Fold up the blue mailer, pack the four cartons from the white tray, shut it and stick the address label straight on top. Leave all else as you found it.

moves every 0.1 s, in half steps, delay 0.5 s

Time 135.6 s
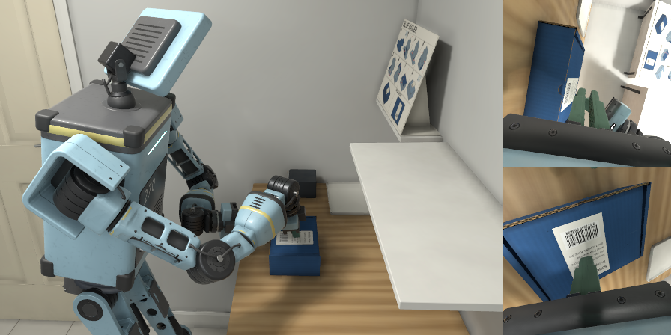C524 R525698559520591535506463593000e468665480 L498687567597514521514401499008e444683634

R441496506
R453522503
R483530501
R498526501
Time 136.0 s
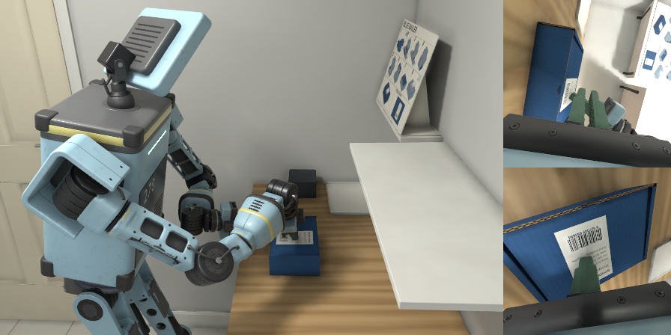C524 R525697559520591535507463593000e468665480 L498688567597513521514401499008e444683634

R500514500
hold
hold
R500512500
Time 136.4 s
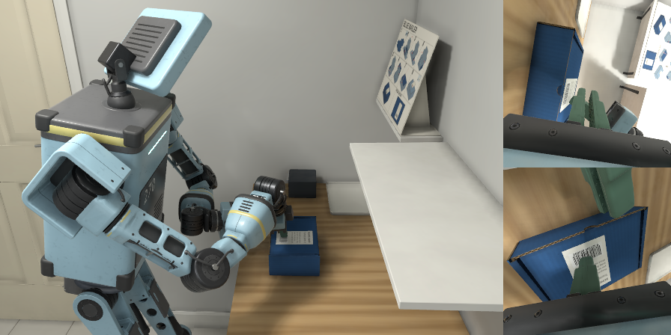C524 R516698559520591536507463592000e464670478 L498687567597513521514401499008e444683634

hold
R501506497 L503498507500500500510
R502472490e513488490 L513490540e474494540
R502436475497502499510 L523482577500502500512e451482572
R506426445495502493509 L526478594e461462589
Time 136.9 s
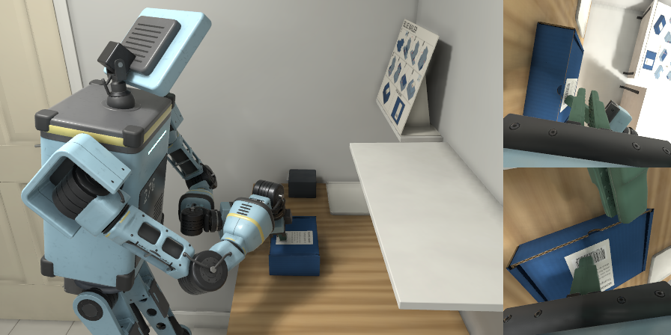C524 R516699559520591536506462592000e464670478 L498688567597513521514401499008e444683634

R510446413494502492514 L527478595501500497510e482442589
R511460395494504492500 L528480593e490432587
R512462392493504490512 L525480587500500500500e491430578
R510466393493504490500 L516488556
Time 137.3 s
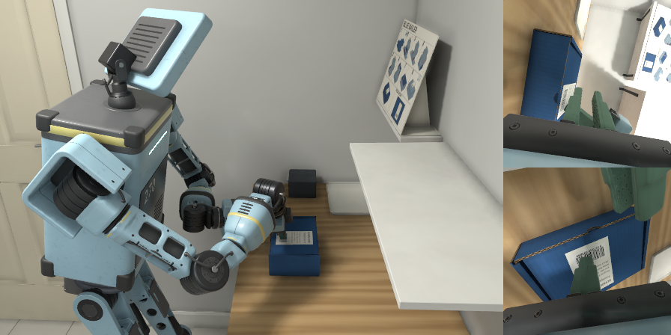C524 R516693557521591535507463593000e466668476 L501686575597514521514401499030e439681642

R509466402493504490500
R507478436
R503494477497500499500
hold
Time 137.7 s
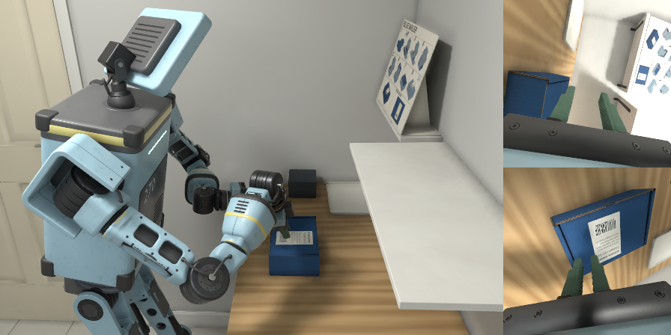C524 R519682536528591530507466594020e466665460 L506682595597513520514401499040e436667660

L499502503
hold
hold
R500500500
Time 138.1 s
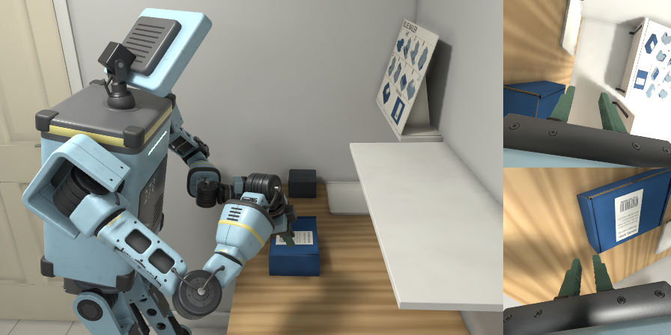C524 R520677522533590527507469595020e464664450 L507681598597513520514401499040e436665662

hold
hold
hold
hold
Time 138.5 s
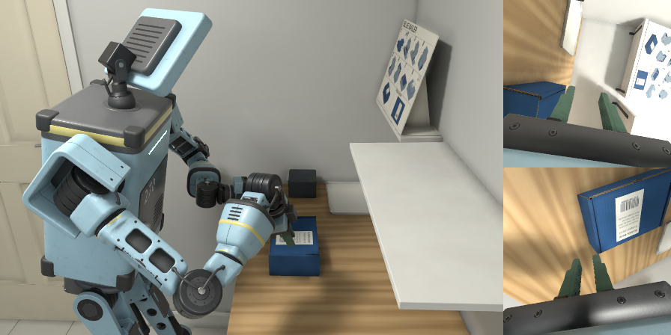C524 R520678522533591527507469595020e464664450 L507681598597513520514401499040e435665662

hold
hold
hold
hold
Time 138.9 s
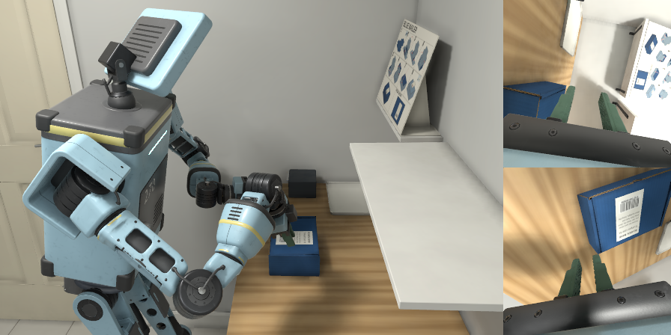C524 R520677523533591527507469595020e464664450 L507681598597513520514401499040e435665662

hold
hold
hold
hold
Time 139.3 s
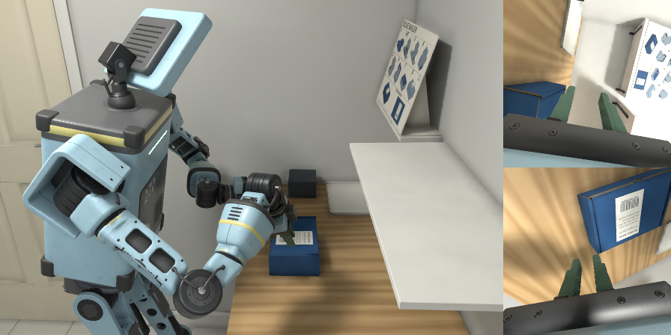C524 R520677523533591527507469595020e464664450 L507681598597513520514401499040e435665662

done
